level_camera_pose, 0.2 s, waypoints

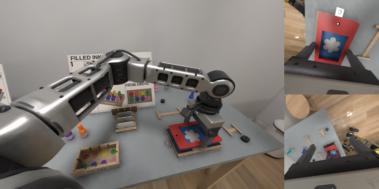R 428 131 195, 0 100 0, -2 0 -100, 110. L 203 345 240, 0 100 0, -19 1 98, 99. Base. Head 29 35. Camera 397, 0 58 82, 100 0 0
R607533299500600500498500400110 L551586310500600500481501598099 B500500500 E500500

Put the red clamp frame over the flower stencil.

L551588310500600500481501598089
